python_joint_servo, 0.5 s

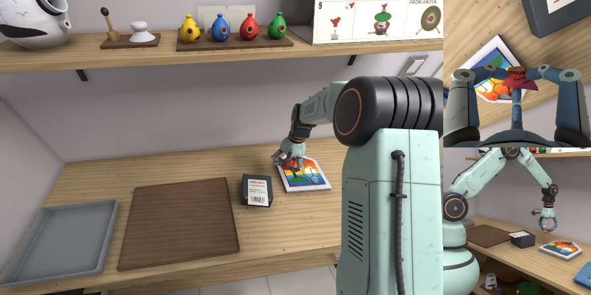R joints 15 34 90 4 49 -39, 514 -139 109, -1 1 -100, 93 37 0, 35, tips 0 -26 133, 21 12 133, -23 12 133. Torso joints 266. Base. Head -8 45. Camera 54 199 717, 70 -10 -71, -14 -99 0
arm.servo_j([0.262, 0.595, 1.564, 0.063, 0.853, -0.685])
arm.gripper.move(0.035)
arm.move_thumb(0.000, -0.026, 0.133)
arm.move_index(0.021, 0.012, 0.133)
arm.move_middle(-0.023, 0.012, 0.133)
torso.move(0.266)
base.move(0.000, 0.000, 0.000)
head.move(-0.139, 0.786)

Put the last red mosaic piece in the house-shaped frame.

arm.servo_j([0.389, 0.895, 1.033, 0.065, 1.079, -0.881])
arm.gripper.move(0.020)
arm.move_thumb(0.000, -0.019, 0.129)
arm.move_index(0.012, 0.006, 0.128)
arm.move_middle(-0.013, 0.007, 0.128)
